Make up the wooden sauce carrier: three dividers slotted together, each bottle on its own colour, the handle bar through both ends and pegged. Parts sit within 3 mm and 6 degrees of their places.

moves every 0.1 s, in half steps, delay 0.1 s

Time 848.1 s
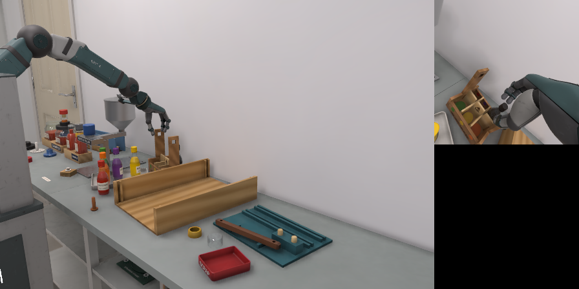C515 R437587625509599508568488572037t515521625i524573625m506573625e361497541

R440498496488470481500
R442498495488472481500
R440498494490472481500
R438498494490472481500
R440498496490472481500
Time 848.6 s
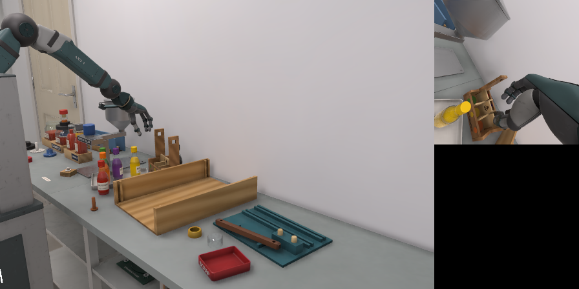C515 R422586623526597503544485589037t515521625i524573625m506573625e352489538

R440498496490472481500
R440498494490472479500
R440500492490472479500
R440500494490472479500
R442500495490472479500
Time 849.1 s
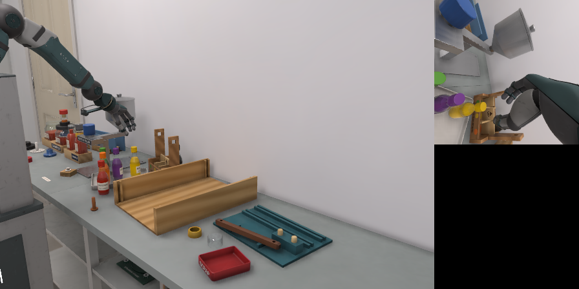C515 R407586621543590504516488598037t515521625i524573625m506573625e344483535

R442500495492472479500
R442500493492472479500
R442500493492472479500
R446506493492474479500
R452516494494476481500
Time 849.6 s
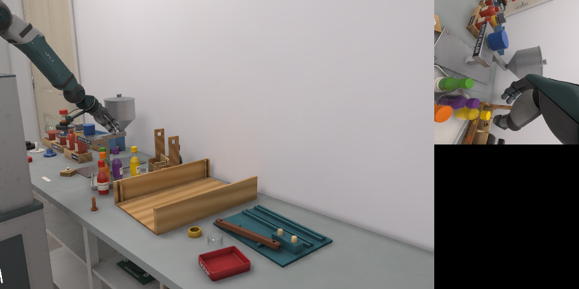C515 R392585619559580511488495599037t515521625i524573625m506573625e337479532

R464530497495482486500
R482542498
R494542501
R498530502500500500500
R498516500
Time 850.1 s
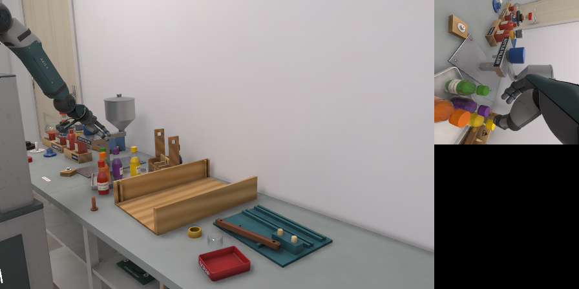C515 R385593618565574516475500597037t515521625i524573625m506573625e337481535

hold
hold
hold
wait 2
R504506502t500499500i500501500m501501500
R510516503500502500500
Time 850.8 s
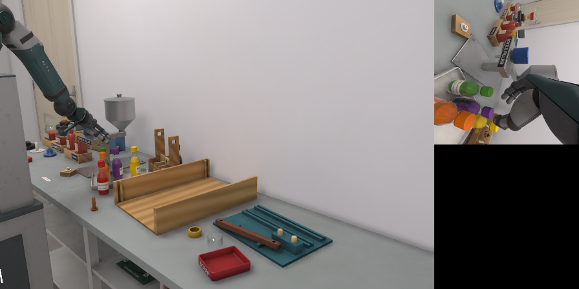C515 R385595618565574516475500597037t515521625i524573625m506573625e337482536

R518530504
R524540504500504500500
R526540504500504500500
R524534506500504500500
R518524504
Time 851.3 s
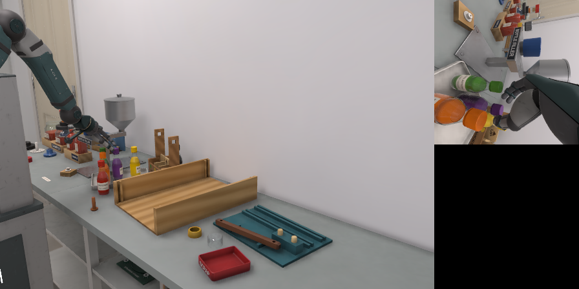C515 R391604619565574514478500598038t515520625i524574625m507574625e342487542

R510514501
R504506500
hold
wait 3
Rt500506500i500495500m500495500
hold
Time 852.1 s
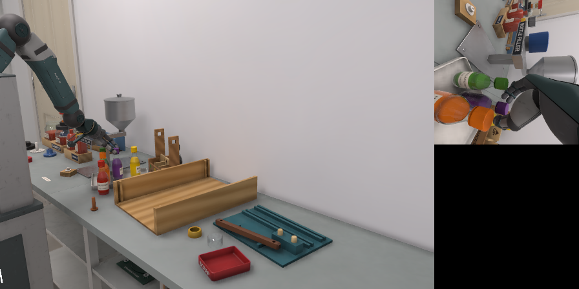C515 R392606620566574514479500598038t515520625i524574625m507574625e344490545

Rm500495500
Rt500505500i500495500m500495500
Rt500504500i500495500m500495500
Rt500505500i500495500m500495500
Rt500505500i500495500m500495500
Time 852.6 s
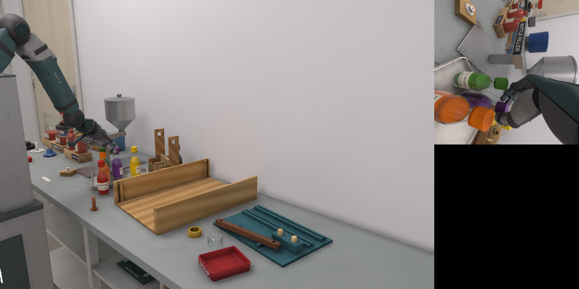C515 R392606620566574514479500598023t515528625i524566625m507566625e344490545

Rt500500499i500495500m499500500
Rt500502500i500499500m500499500
Rt500507498i499498499m499497498
Rt501513497i499497499m500494498
Rt501511497m500495498
hold
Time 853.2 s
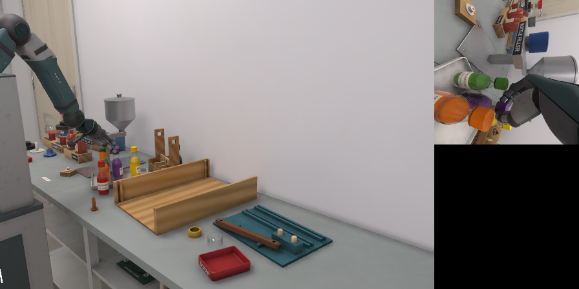C515 R392606620566574514479500598019t515530624i524563626m506564625e344490545

Ri499495498m500495498
hold
Rt501510497
Rt501511497m499494498
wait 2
R500490500
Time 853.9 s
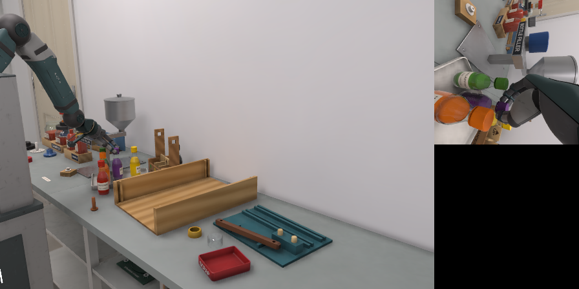C515 R392606620566574514479500598018t515530624i523563625m506564625e344490545

R500478500t501512497i500495499
R500456500
R500436498t500513497i499494499m500494498
R500414498t500513496i499493498m500493497
R500400498
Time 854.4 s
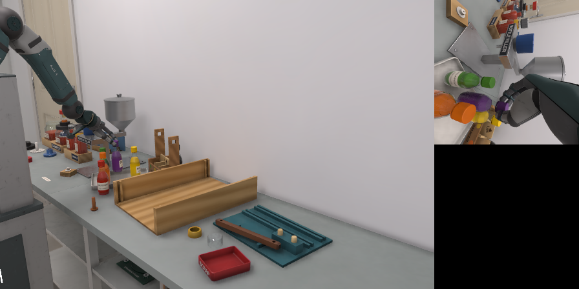C515 R392596620566574514479501598018t516530624i524563626m506564625e341485540

R502394500
R508398503500502500500
R529408511500504500500
R554424519500508500500
R578454529500510500500
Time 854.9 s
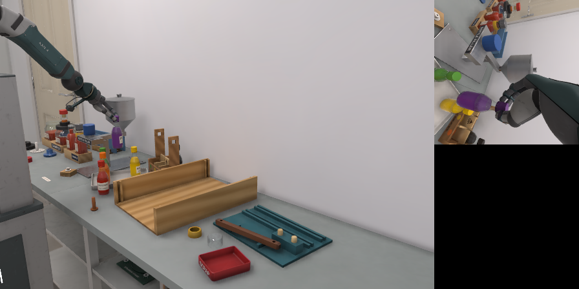C515 R396570621566574513481500598018t516530624i524563625m506564625e334476526

R593480535500510500500
R599496535500512500500
R599498535502510498500
R599500535502510498500
R599500535500510498500
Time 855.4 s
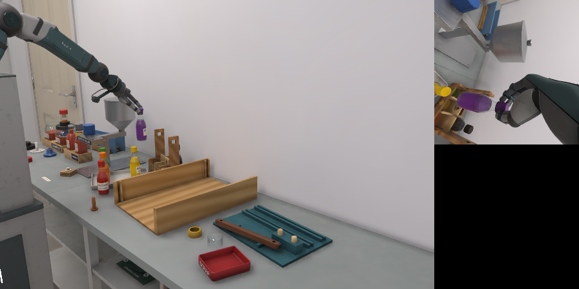C515 R421566630566575506490500600018t515530624i524563625m506564625e344483534

R599500537500508498500
R595502535500508498500
R584514530502506498500
R568526524502506498500
R545538518
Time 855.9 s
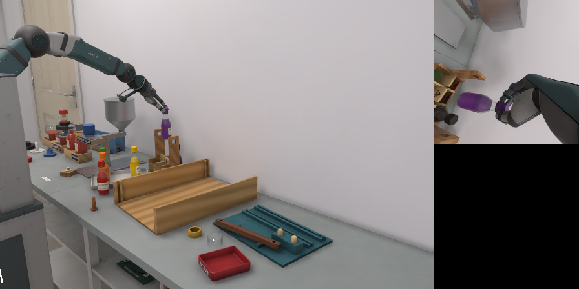C515 R445568639567575501498501600018t515530624i524563625m506564625e358498545

R523540510
R510532503
R502520500500500500500
hold
hold
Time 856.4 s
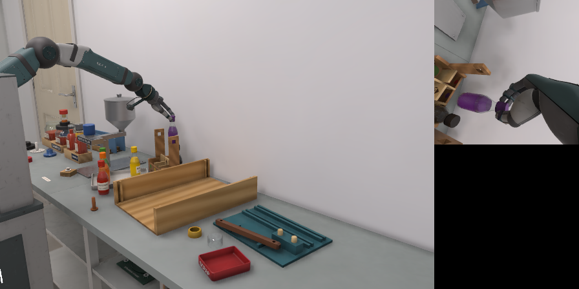C515 R450577641567575500499501600018t515530624i524563625m506564625e363506549

hold
hold
hold
R498510498
R496522498
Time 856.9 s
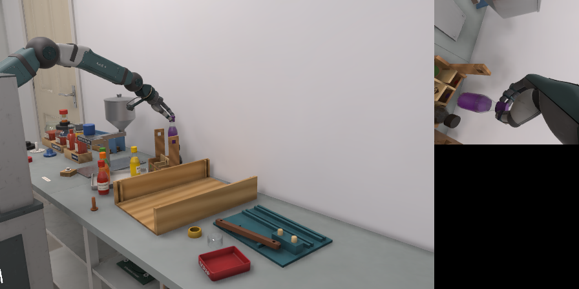C515 R449577641567574500499500600018t515530624i524563625m506564625e363506549

R496540498
R496554500
R496556500
R496550500
R498546498
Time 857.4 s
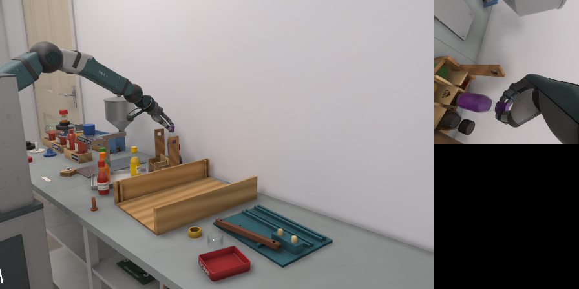C515 R449589641567575501499500600018t515530624i524563625m506564625e364510551

R500546498
R500544500
R498540500
R498534500
R498528500t499513496m500494498
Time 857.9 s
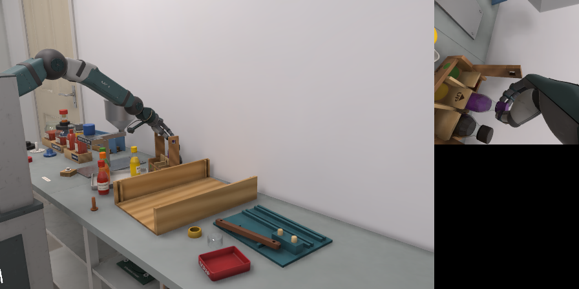C515 R448601641567575501499500600018t515530624i524563625m506564625e366515553

R500520500
R500516500
R500508500
hold
hold
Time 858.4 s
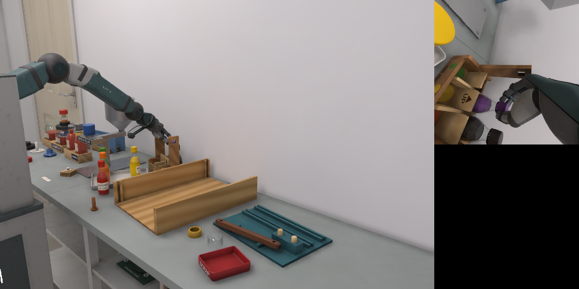C515 R449605641567574501499500600018t515530624i524563625m506564625e367519554

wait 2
R500500500t500506499i499497499m500497499
Rt501500500i500499500m500499500
Rt500498500i500502500m500502500
Rt500496500i500505500m500504500
Rt500492500i500510500m500509500
hold
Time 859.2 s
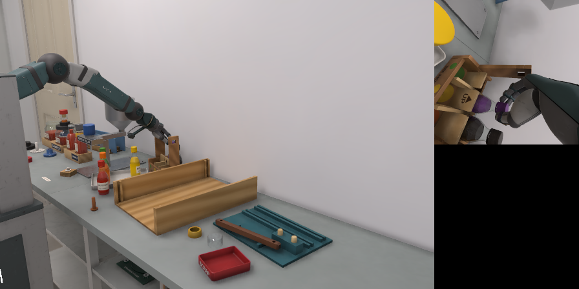C515 R449605641567574501499500600022t515527625i524564625m506566626e367519554

Rt500495500i500505500m500505500
Rt500499500m500501500
hold
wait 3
R498496500
R494488499
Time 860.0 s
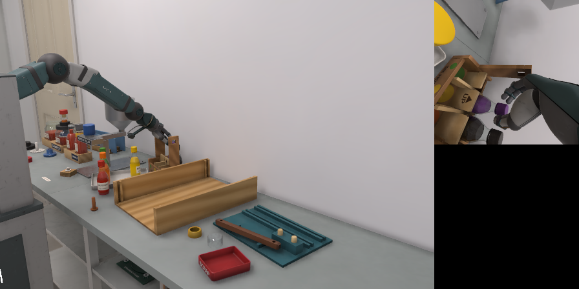C515 R449605641567574501499500600036t515521625i524572625m507573626e367519554

R486474499
R478458498500498500500
R463452491500496500500
R444458479500494498500
R429470465500492496500
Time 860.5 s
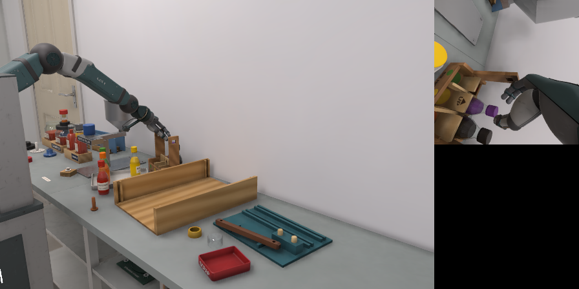C515 R442597640567574502497500600036t515521625i524572625m507573626e364511552

R418480456500492496500
R414486450500492496500
R412490450500492496500
R410490449498490496500
R410490447498490496500
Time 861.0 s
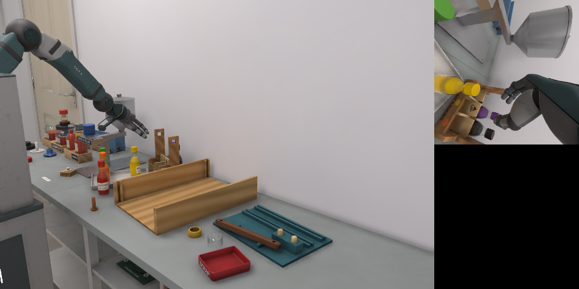C515 R420592628570571508489499599036t515521625i524572625m507573626e352493544

R410490447500490496500
R412492450500490496500
R412492450501488494500
R412490450501488494500
R410490449500488496500
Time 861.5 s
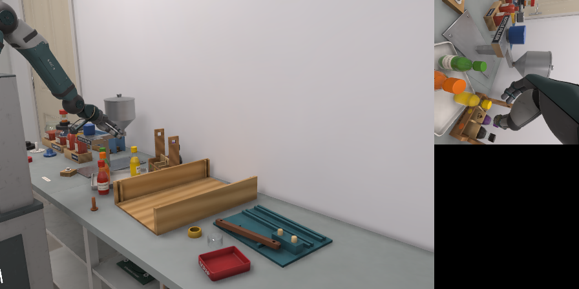C515 R397589614572567516479500598036t515521625i524572625m507573626e341481534

R412490450500486496500
R420498454500488496500
R431512461500488496500
R454528474500492498500
R479540490
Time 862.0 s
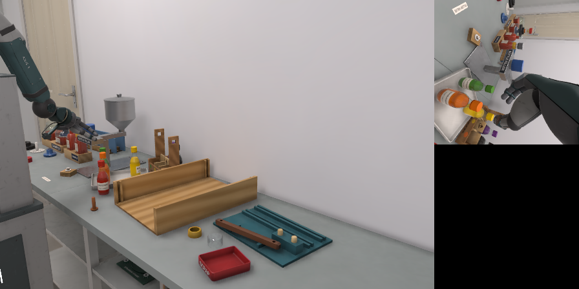C515 R376589602573564525468500595036t515521625i524572625m507573626e331475525

R494540499
R500528502
R500514500
hold
hold
